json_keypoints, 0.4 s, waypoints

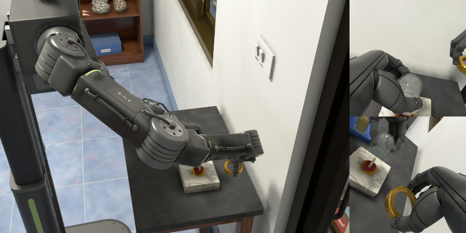R 528 -249 159, 0 0 -100, 23 97 0, 49, tips 13 9 105, 17 71 105, 4 70 105, -11 61 102, -23 65 92. L 457 -130 143, 32 -64 -70, -89 -45 0, 33, tips 13 -15 105, 18 -60 106, 4 -62 106, -11 -58 102, -23 -56 92. Base. Camera 127 -1109 1088, 19 76 -62, 97 -24 0
{"right": {"points": [527.5, -248.8, 279.2, 520.1, -282.7, 159.3, 535.7, -215.6, 159.2], "thumb": [13.2, 8.7, 104.5], "index": [17.4, 70.8, 105.3], "middle": [3.9, 69.7, 105.2], "ring": [-10.8, 61.5, 102.2], "little": [-23.2, 64.7, 91.7]}, "left": {"points": [418.3, -53.2, 226.9, 433.4, -141.6, 142.8, 480.8, -117.7, 143.0], "thumb": [12.7, -15.0, 104.6], "index": [17.8, -59.8, 105.7], "middle": [3.6, -61.8, 105.7], "ring": [-10.6, -57.9, 102.4], "little": [-23.2, -56.1, 91.9]}, "base": [0.0, 0.0, 0.000]}

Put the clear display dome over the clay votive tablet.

{"right": {"points": [527.3, -249.3, 279.4, 521.6, -275.9, 159.4, 533.9, -223.2, 159.3], "thumb": [15.4, 43.9, 95.5], "index": [16.9, 49.3, 101.8], "middle": [4.6, 56.8, 102.3], "ring": [-10.8, 60.0, 101.1], "little": [-23.2, 64.6, 91.7]}, "left": {"points": [419.7, -58.0, 211.5, 439.8, -139.9, 124.0, 473.9, -122.9, 124.3], "thumb": [12.0, -31.8, 101.4], "index": [17.2, -51.4, 104.1], "middle": [4.0, -55.8, 104.4], "ring": [-10.0, -54.4, 101.6], "little": [-23.2, -56.6, 91.9]}, "base": [-0.1, 0.0, 0.000]}
